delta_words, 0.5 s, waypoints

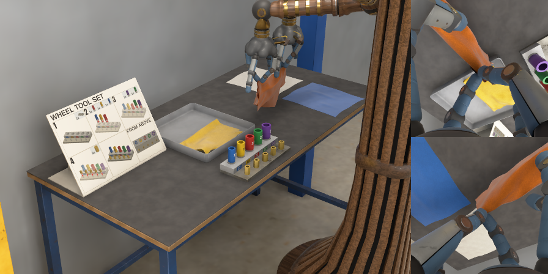R 341 960 2444, 0 100 1, -89 0 45, 0, tips 0 5 177, 116 0 177, 0 18 176, -115 0 177. L 216 959 2288, 0 100 0, 89 0 -46, 0, tips 0 10 177, 116 0 177, 0 -8 177, -116 0 177. Base. Camera 1166, 0 47 88, 100 0 0

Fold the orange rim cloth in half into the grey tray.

R left 2 near 1t500520486i500500500m500472482r500500500 L left 2t500479486i500500500m500530477r500500500 B500500500
